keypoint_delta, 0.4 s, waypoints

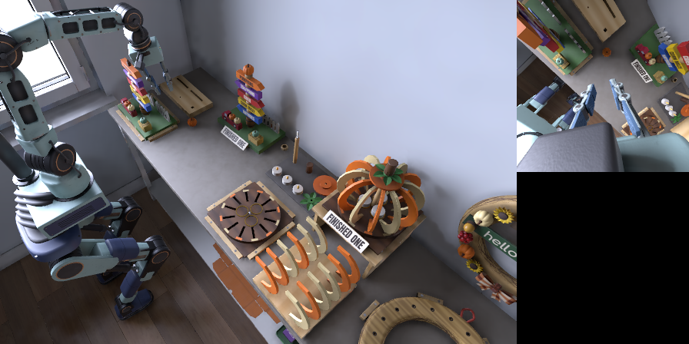R -358 776 1023, 13 99 11, 96 -15 25, 35. Base. Camera 1053, -1 78 62, 100 1 0

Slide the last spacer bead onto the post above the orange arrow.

R599541407524497532517492500 B500500500
